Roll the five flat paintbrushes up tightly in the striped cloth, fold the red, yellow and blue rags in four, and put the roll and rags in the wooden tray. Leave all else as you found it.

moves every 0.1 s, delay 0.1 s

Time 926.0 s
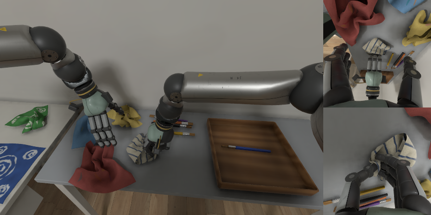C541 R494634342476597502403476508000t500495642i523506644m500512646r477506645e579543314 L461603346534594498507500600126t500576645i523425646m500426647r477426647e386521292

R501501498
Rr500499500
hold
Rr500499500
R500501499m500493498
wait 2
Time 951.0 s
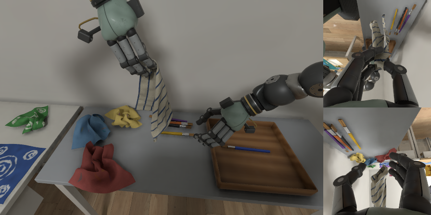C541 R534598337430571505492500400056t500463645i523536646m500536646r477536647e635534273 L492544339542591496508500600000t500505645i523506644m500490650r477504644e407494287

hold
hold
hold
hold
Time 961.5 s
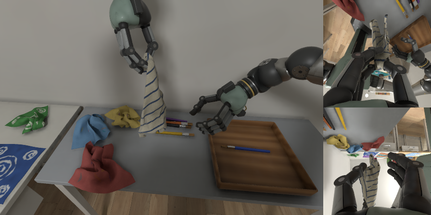C541 R531587339421557478526500403052t500465645i523534646m500534647r477534647e628532282 L492544342523591465584500555000t500505645i523506644m500490650r477504644e443482286

L498500499500488500500
L498500499500486500500
L499499498501485500500
R498498499501501499500 L499499498501485499500
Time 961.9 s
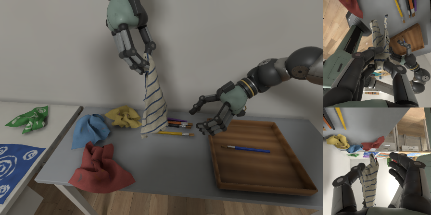C541 R531587339421557478526500403058t500462645i523537646m500537647r477537647e629532282 L491544343529591470572500569000t500505645i523506644m500490650r477504644e436483287

R496497499501503499500 L498500498500484499500
R493496500500506499500 L498500498500483500500
R490495501500508498500 L498500498500484500500
R489493501500510498500 L499499498500486500500
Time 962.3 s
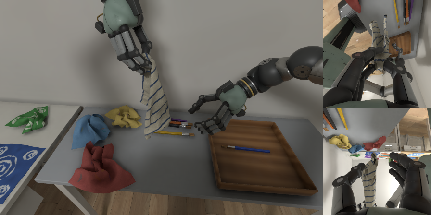C541 R529586339420558482522500402058t500462645i523537646m500537647r477537647e630533281 L491544343536591478554499584000t500505645i523506644m500490650r477504644e424488290

R487492501501512498500 L499499498500487500500
R487492501501513498500 L499499498500489500500
R486492501500512498500 L499499498500491500500
R485494502500510498500 L499500498500494500500e494501498
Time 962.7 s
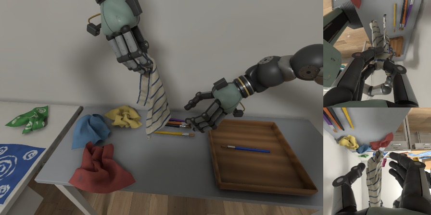C541 R524583340420560496505500400058t500462645i523537646m500537647r477537647e631533279 L491544343539591485536500593000t500505645i523506644m500490650r477504644e416492291

R485495502501508499500 L499500499501496500500
R485496501501505499500
R484498500e491495509
R484499500e490495510
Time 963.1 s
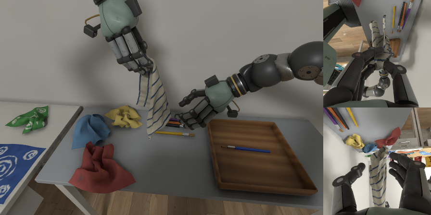C541 R518581342422562506493501400058t500462645i523537646m500537647r477537647e630532280 L491544343540591489530499596000t500505645i523506644m500490650r477504644e413492290

R484500500e491497510
R485499501
R485499501 L500499498
R486499500
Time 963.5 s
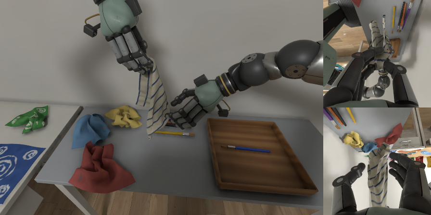C541 R511581342422562506493501400058t500462645i523537646m500537647r477537647e626530284 L491544343540591488530499596000t500505645i523506644m500490650r477504644e413492290

R488500499
R492499499
R495499499
hold
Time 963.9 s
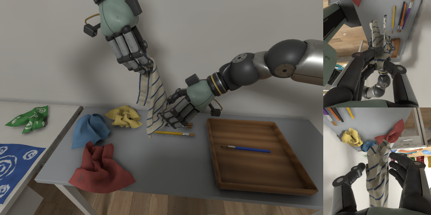C541 R506581342422562506493501400058t500462645i523537646m500537647r477537647e623529287 L491544342540591488530499595000t500505645i523506644m500490650r477504644e413492290

hold
R500499499
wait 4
L500500499
hold
hold
L500499499
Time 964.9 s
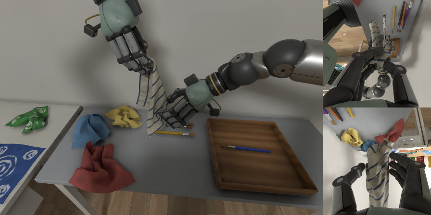C541 R505581342422562506493501400058t500462645i523537646m500537647r477537647e623529287 L491544343540591488530499595000t500505645i523506644m500490650r477504644e413492290

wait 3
Rt500504500i500497500m500497500r500496500
R500499500t500505500i500495500m500495500r500495500
Rt500505500m500495500r500495500
R500500499t500505500i500495500m500495500r500495500
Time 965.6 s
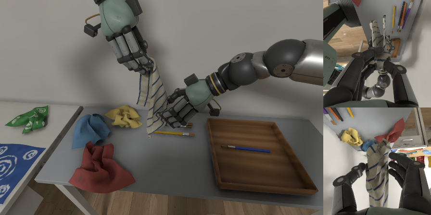C541 R506581342422562506493501400054t500464645i523535646m500535647r477534647e623529287 L491544343540591488530499595000t500505645i523506644m500490650r477504644e414492290

Rt500505500i500495500m500495500r500495500
Rt500505500i500495500m500495500r500495500
Rt500505500i500495500m500495500r500495500
Rt500505500i500496500m500495500r500495500
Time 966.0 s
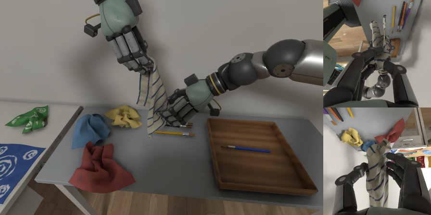C541 R506581343422562506493501400043t500469645i523529646m500529647r477529647e623529287 L491544343540591488530499595000t500505645i523506644m500490650r477504644e414492290

Rt500505500i500496500m500495500r500495500
Rt500505500i500496500m500495500r500495500
Rt500505500i500496500m500495500r500495500
Rt500505500i500496500m500495500r500495500
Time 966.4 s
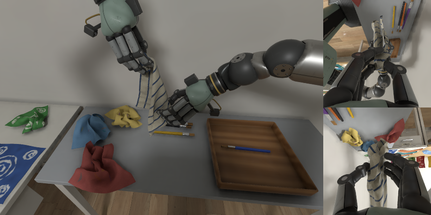C541 R506581343422562506493501400031t500474645i523524646m500523647r477523647e623529287 L491544343540591488530499595000t500505645i523506644m500490650r477504644e414492290

Rt500505500i500496500m500495500r500495500
Rt500505500i500496500m500495500r500495500
Rt500505500i500496500m500495500r500495500
Rt500505500i500496500m500495500r500495500
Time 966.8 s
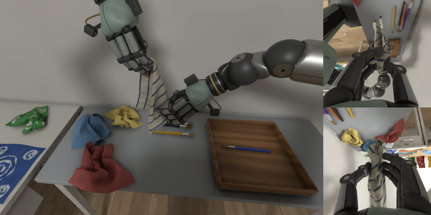C541 R506581343422562506493501400020t500480645i523519646m500517647r477517647e623529287 L491544343540591488530499595000t500505645i523506644m500490650r477504644e414492290

Rt500505500i500496500m500495500r500495500
Rt500505500i500496500m500495500r500495500
Rt500505500i500496500m500495500r500495500
Rt500505500i500496500m500495500r500494500
